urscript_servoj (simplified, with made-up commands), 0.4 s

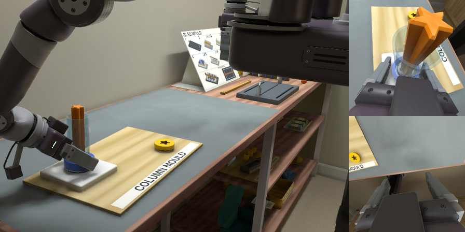R joints 23 13 29 126 0 12 -23, 297 -288 246, 0 0 -100, 0 -100 0, 94. L joints 25 92 11 44 -144 -76 24, 442 227 51, -24 -75 -62, -95 30 0, 79. Torso joints 935. Base. Camera -110 803 410, 46 -83 -31, -87 -49 5
right: servoj([0.3986, 0.2208, 0.5143, 2.2058, 0.0025, 0.2014, -0.4011])
right: rq_move(0)
left: servoj([0.4430, 1.6114, 0.1993, 0.7659, -2.5062, -1.3315, 0.4109])
left: rq_move(41)
set_torso([0.935])
set_base([0.000, 0.000, 0.0000])

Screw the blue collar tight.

right: servoj([0.3987, 0.2221, 0.5151, 2.2051, 0.0027, 0.2000, -0.4014])
left: servoj([0.4440, 1.5968, 0.2112, 0.7811, -2.5004, -1.3112, 0.4052])
left: rq_move(21)
set_base([0.000, 0.000, -0.0002])
